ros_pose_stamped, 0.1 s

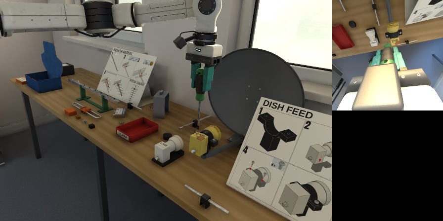R 804 -428 305, 0 -1 -100, -16 -99 1, 33. Base. Camera 169 -772 526, 74 55 -39, 61 -79 2
pose: {position: {x: 0.8042, y: -0.4276, z: 0.3052}, orientation: {x: 0.997, y: -0.079, z: -0.002, w: 0.003}}
gripper: {position: 0.0330}
base: {forward: 0.0000, left: 0.0000, turn_left: 0.000}

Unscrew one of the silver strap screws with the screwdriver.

pose: {position: {x: 0.8049, y: -0.4264, z: 0.3038}, orientation: {x: 0.941, y: -0.338, z: 0.001, w: 0.000}}
gripper: {position: 0.0000}
base: {forward: -0.0001, left: 0.0000, turn_left: 0.000}
